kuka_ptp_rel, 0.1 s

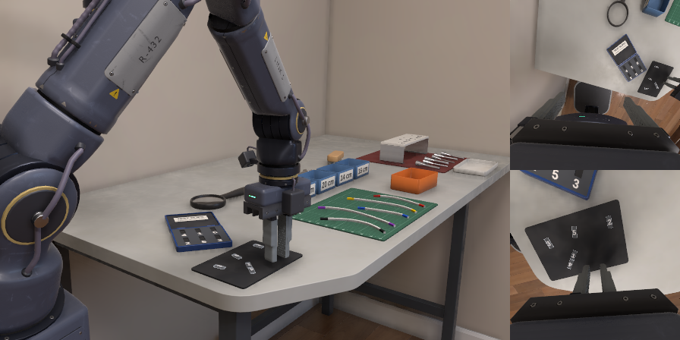R joints 16 29 -3 102 -26 45 -69, 439 -350 28, 0 0 -100, 93 -37 0, 19. L joints -41 31 -6 72 -13 88 37, 446 5 288, 0 0 -100, 0 -100 0, 110. Torso joints 459. Camera -301 -672 358, 87 43 -23, 44 -90 1

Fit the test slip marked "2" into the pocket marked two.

R: PTP_REL {A1 -0.41, A2 0.30, A3 0.35, A4 -0.47, A5 -0.10, A6 0.49, A7 -0.33}
